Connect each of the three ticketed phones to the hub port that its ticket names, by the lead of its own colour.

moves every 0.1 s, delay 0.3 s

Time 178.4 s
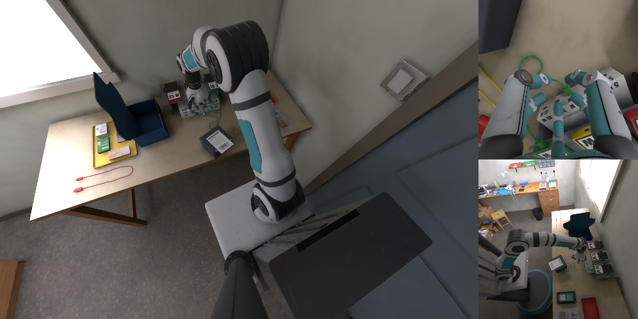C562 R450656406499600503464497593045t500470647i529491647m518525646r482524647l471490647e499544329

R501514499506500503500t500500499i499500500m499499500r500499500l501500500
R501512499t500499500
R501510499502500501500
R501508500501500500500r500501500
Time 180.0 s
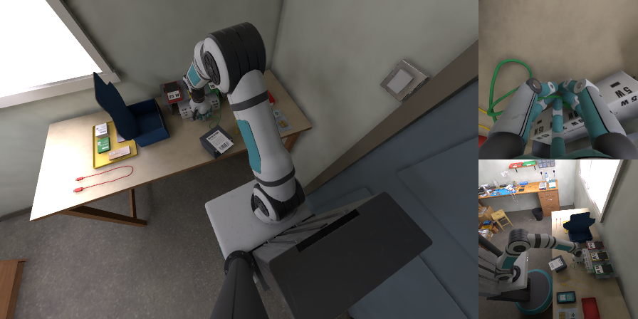C562 R449669409494598516465483592009t500488645i510497644m509510645r491509645l490496645e497546330

R500498503
R499498503t500507496
R499498504r508494494l509504494
R499498505t500506497i492504495m493494495r508494495l509504495
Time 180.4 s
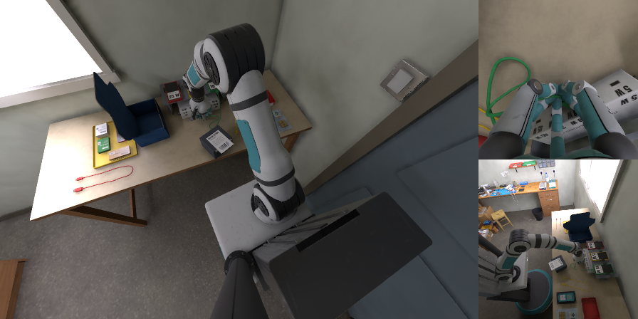C562 R449669409494599516465483592006t500489645i509496644m508508644r491507644l491496644e497546331

R499498506r508495495
R498498507i493504496m494496496l508505495
R498497508t500506497r507497496l508505495
R497497509t500505497i494504497m495498498r506498497l507505496
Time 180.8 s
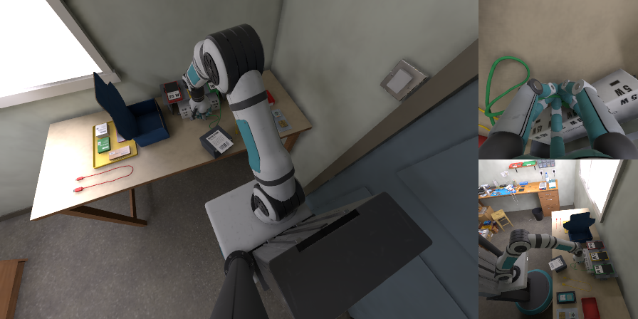C562 R449669410494599516465483592006t500488645i509495644m508506644r491505644l491495645e497546331

R497497510i495504497m495499498r506500498l505505497
R497497510t500505498i496504498m496501499r505501499l504505497
R497497510t500505498i497505498m496503500r505503500l504505498
R497497510t500505498i497505498m497503501r504503500l503505498
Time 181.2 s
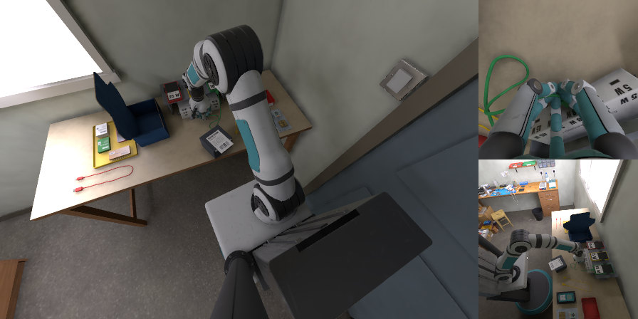C562 R448669411495599516465484592006t500486646i510493645m508504643r491503643l490493645e496547332

R497497510t500504498i498505498m497504501r504504501
Ri499505499m497505502r504505501l502505498
R497498509t500504499i499505499m498506502r503506502l502505499
Rt500503498i499505499m498507502r503507502l501505499
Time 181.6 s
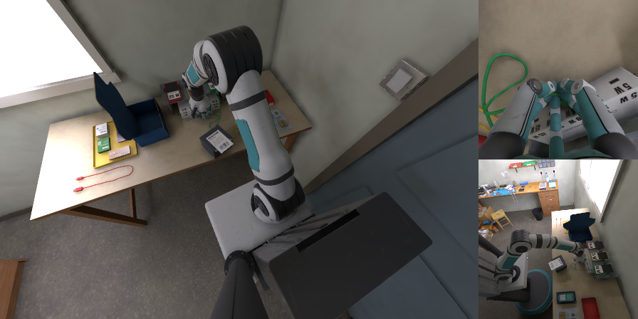C562 R448669412495599515465484592007t500485647i510492646m509503643r490503643l489492646e496547333

Ri499504499
Rt500503499m498507503
R497498509503500502500i500505500l501505499
R497498509504500502500t500505498i498505499m497506502l502506498
R497498510505500502500t500502499i501503500m501508504r499508504l499503500
R496498511506500503500m500510504r499510504
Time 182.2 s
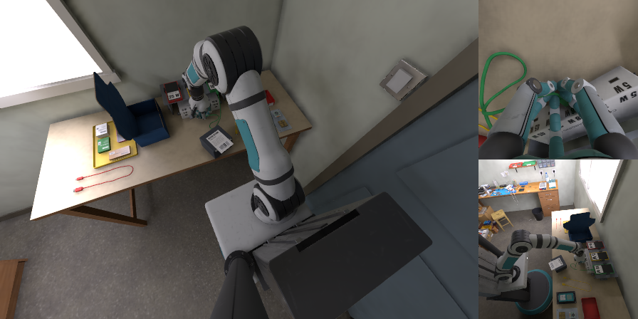C562 R448669412494599516465483592009t500484647i512492646m510503643r490502643l488491647e496547333

R496498511t500502499m500512505r500512505
R498498509503500501500t500504498i499504499m496510504r504512504l501504499
R498498508503500501500m495510502r506510502l500503499
Rt500506497m494510502r507510502
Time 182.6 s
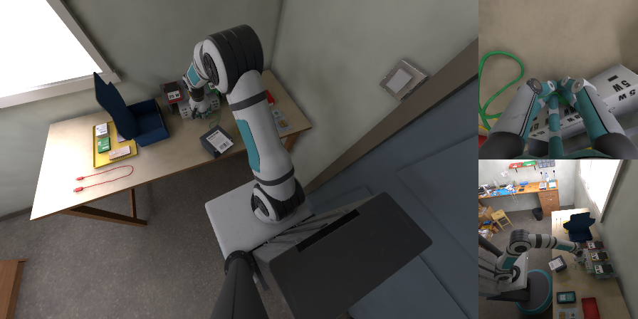C562 R447669413492597521465477591015t500484648i514491648m514505645r485503645l486491648e496547332

Rt500506497m493510502r508510502
Rt500506497m492511502r509510502
Rt500506497r510511501l500502500
Rt500507497m491511501
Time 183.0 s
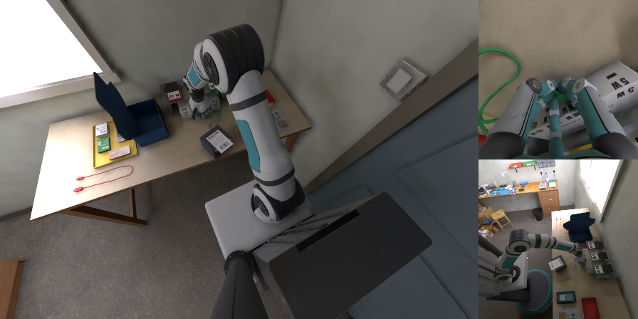C562 R447669414491597524466474590017t500484647i514494647m514507647r485508647l487494647e497546331

R498498507t500505497i501501500m491513501r511512500l499501500
R499498505500500500500t500501497i505500500m492517500r509516500l495500500
R500498502499500500500t500497497i508499500m494521500r507520499l492499500
R500497500497500499500t500491498i510498500m496525499r505524499l490497500
R500495500495500499500t500486499i511497500m498528498r504527498l489497500
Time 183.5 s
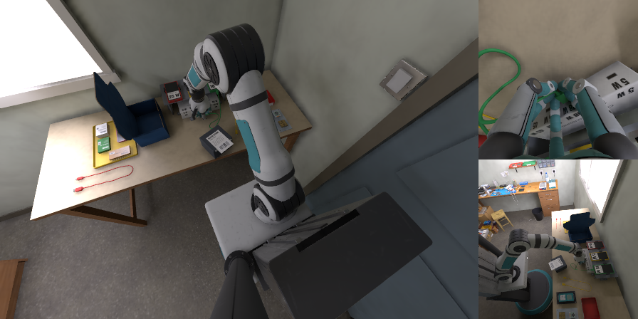C562 R448669414491597524466474590017t500485647i514494647m514509647r486509647l486494647e497546331

R500493502494500498500t500487501i510497500m499527498r503526497l490497500
R499489504493500498500t500492502m500525499r502524498
R498484505492500498500t500497502m500522500
R498480505492500497500
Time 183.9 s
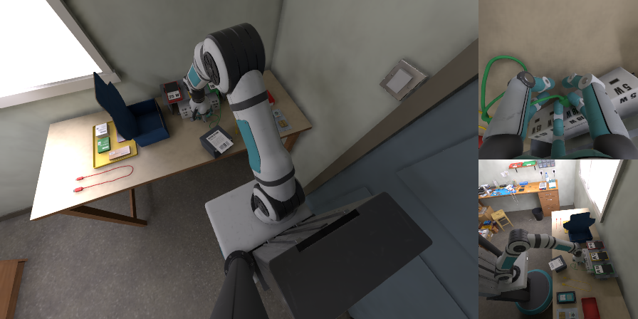C562 R449669410494598518465481592040t500472644i526492647m514524645r486524645l474492646e497546331

R500477503491500497500r502517502
R502478498490500496500m501513502
R503477496m501506503r499505503
R504478494497500499500m502491502r497491502
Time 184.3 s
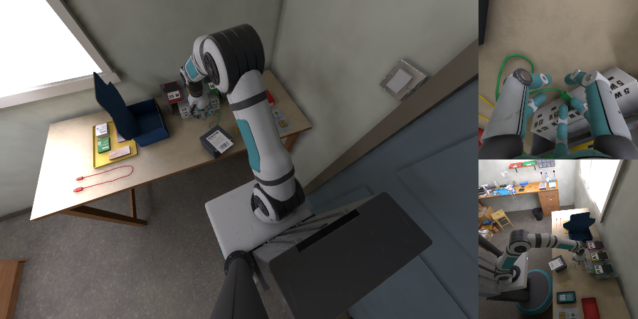C562 R449662409498600506465494593059t500469646i530490647m513538644r488538644l470490647e497547332

R503484495m502484501r497484501
R502494498m501484500r497485500
Rm502488500r497489500
hold
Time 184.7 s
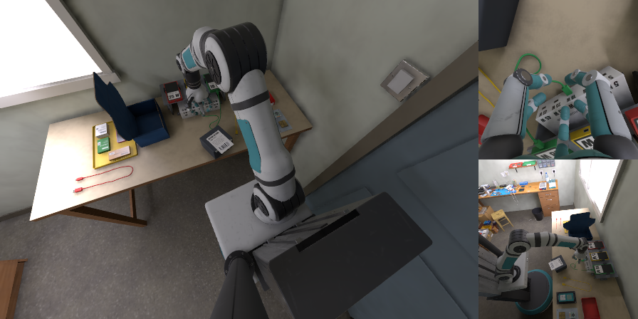C562 R450654407500600500465500594058t500469646i530490647m516537647r485536647l470490647e498545330

hold
hold
R501507501504500502500t500503500i497501500m499497500r501497500l503501500
R500516503508500503500t500502500i496501499m498497499r502497499l503501499
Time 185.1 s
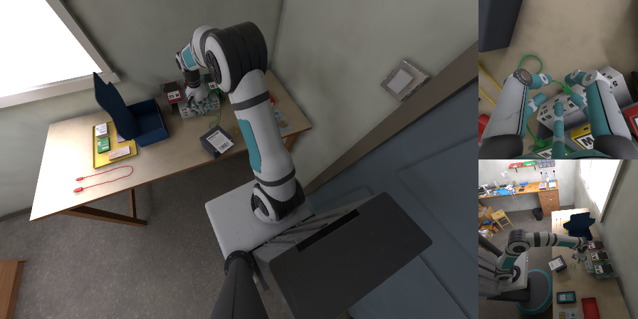C562 R450654407500600500465500594046t500469646i530490647m518525647r482526647l470490647e498545330

R499521504509500504500t500506498i491503497m495492497r505492497l508503497
R499520504509500504500t500501500i499500500m499499500r501499500l501500500
R500518503509500503500t500503499i496501499m497496499r502497499l504501499
R501516501509500503500t500499501i503499501m502503501r498502501l498499501
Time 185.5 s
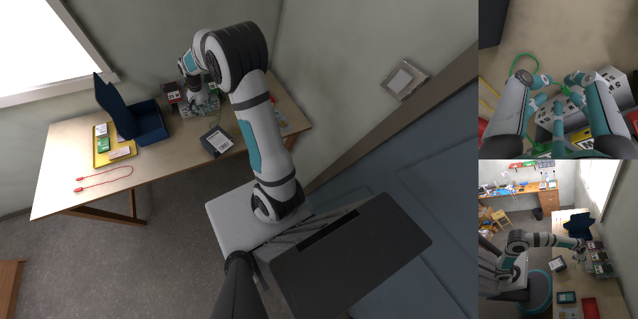C562 R449660409497600509465491593039t500472646i526492646m516522646r484522646l474492646e498545329

R501514500508500503500l498499501
R501511499507500503500i503499501
R501506499
hold
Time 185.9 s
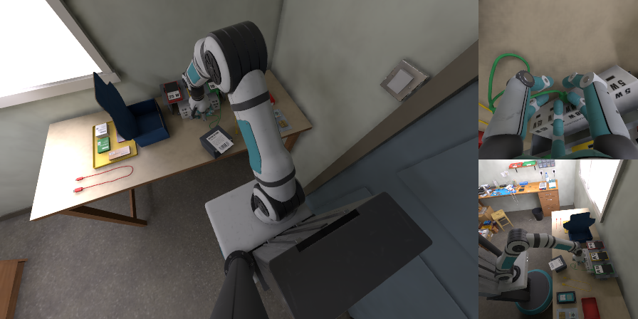C562 R449668410493597521466478591038t500473646i525492646m516521646r484521646l475492646e498544329

hold
Rt500501500i499501500m499499500l501501500
Rt500505500i496502500m497496500r503497500l504502500
R501500500t500508500i492503500m495494500r505494500l508503500
Rt500510500i490503500m494492500l510503500
Rt500506500i494502500m499499500r501500500l506502500
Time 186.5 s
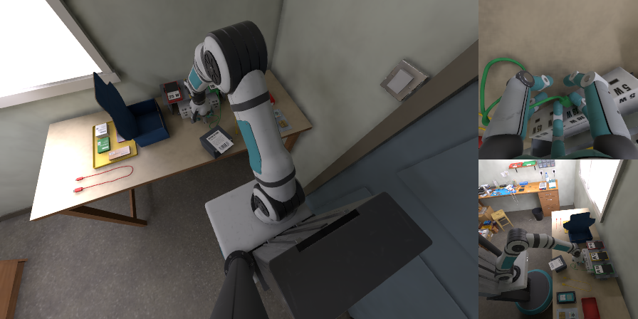C562 R449670410491597524466474590039t500473646i526492646m516522646r483522646l474491646e498544328

Rt500500499i498501498m497496497r504497497l502501498
Rt500502497i495501495m494493494r507493494l505501495
Rt500505495i491503493m490488492r510488492l509503493
Rm491490493
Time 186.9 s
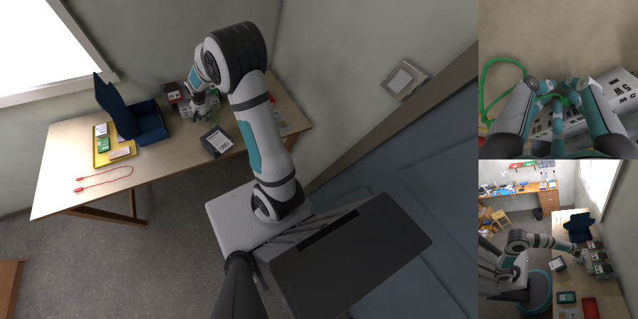C562 R449670410491597524466474590028t500482646i518494647m515519648r484519647l482494647e498544328

Rt500505498i493502497m490490494r510490494l507502497
Rm490491494l503501499
hold
Rt500502499r510492494l502501499
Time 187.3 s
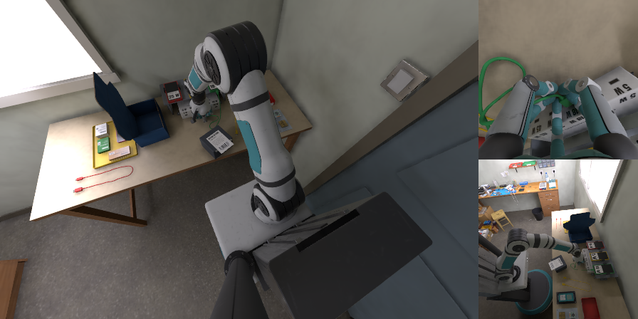C562 R449670410491597524466474590020t500486642i510497640m514514645r485515644l490497640e498545328

R502499498502499501500t500502499i497500499m490491494l503501499
R502500498504499502500r511492494
R502500499505500502500
R501500500506500502500m489492494
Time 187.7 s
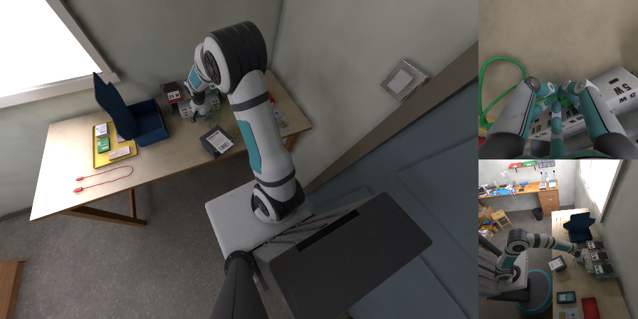C562 R449670410490596526466473590018t500488642i509498640m514513645r486513644l491497640e498544328

R501500500506500502500t500502500i497501499l503501499
R501500501507500503500
R501499501507500503500t500503499r511493494
R500498501507500503500r511492494l504502498
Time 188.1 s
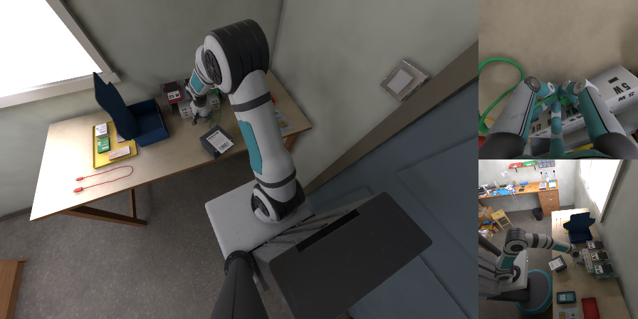C562 R449670411488594533466465587016t500488642i508497640m514511645r486512644l491497641e498543327

R500499502506500502500t500503498i496502498m489493493
R500499502505500502500
R500498502t500503499
R500497502m489494494r512494494
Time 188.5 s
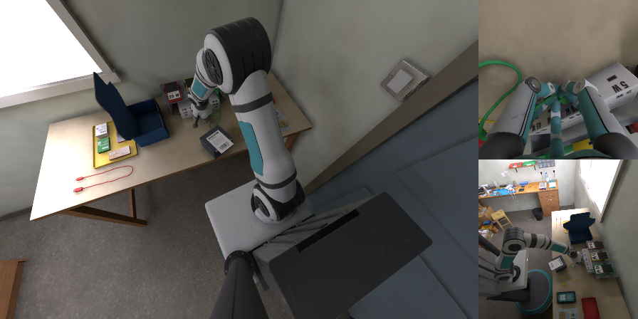C562 R448670411485590542468455584015t500488643i508497641m514510645r486510644l491496641e499542326

hold
Rt500504498
Rm488494494r512494494
hold
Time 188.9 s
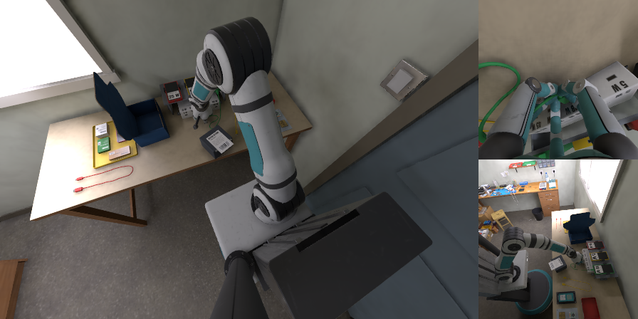C562 R448670412484589544468453583014t500488643i508496641m514509644r486510644l491496641e499542325

hold
R499497503t500508495i490504494m485489489r516488489l510505494
R499497504t500510495i489505493m484487488r517487488l512505493
R499497505i488505493m483487488
R499497507t500510494r517488488l512505492
R498497508i487505492m483488488l513506492
R497497510t500511493
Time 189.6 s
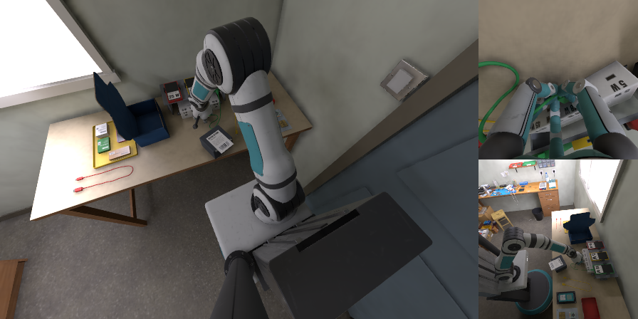C562 R448670412484589544468454583012t500489643i508496641m513507644r486508644l492496641e499542326

R496497511
R496497512
R496497512
hold
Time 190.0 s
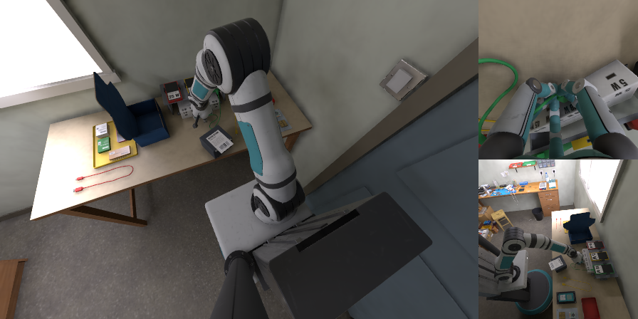C562 R448670413484589543468454583011t500489643i508495641m513505644r486506643l492494641e498542327

hold
R495498513t500513492i485508490m481488486r518488487l515509490
R494497515t500514491i483509488m480487484r520487485l517509488
R494497517t500515491m480487484
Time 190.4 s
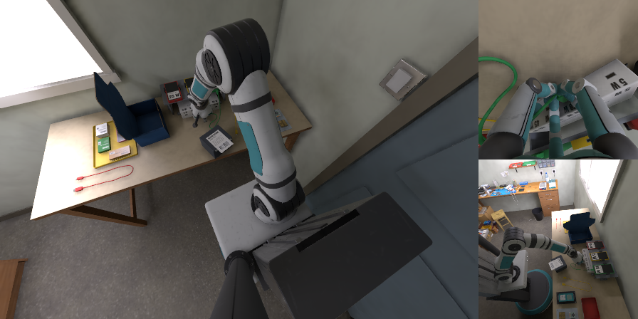C562 R448670414484589543468454583011t500489644i508494641m514505644r486505643l492494641e498543327

R493497518l517510487
R493497518t500515490
Rr520488485
hold
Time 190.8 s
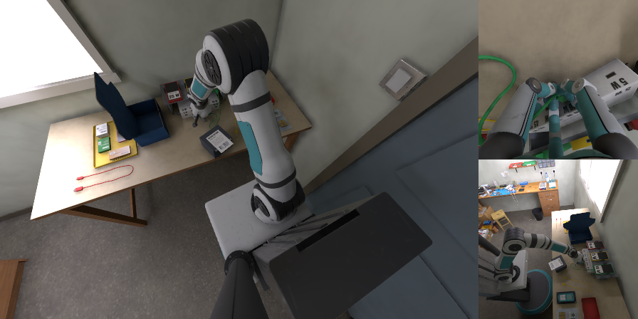C562 R447670415485589542468455583011t500488644i508493641m513503643r486504643l492493641e497543328

hold
R495497513t500514492i485510490m482491488r518491488l515511490
R497498509t500513493i487509492m483493490r517493490l513510492
R498498506t500512494i489509493m484494491r516494491l512509493
R499499503t500511494m484495491r515495491l511509493
